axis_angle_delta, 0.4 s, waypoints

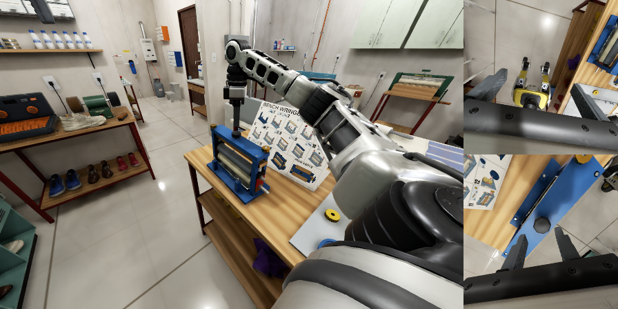R 512 -419 280, 0 0 -100, -74 68 0, 48. L 404 16 531, 0 0 -100, 0 -100 0, 110. Base. Head -40 34. Camera 108 -57 497, 63 -53 -56, -64 -77 0

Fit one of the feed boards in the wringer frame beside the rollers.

right position: 0.0 0.0 0.0
left position: 0.0 0.0 0.0
base: -1.2 0.0 0.0
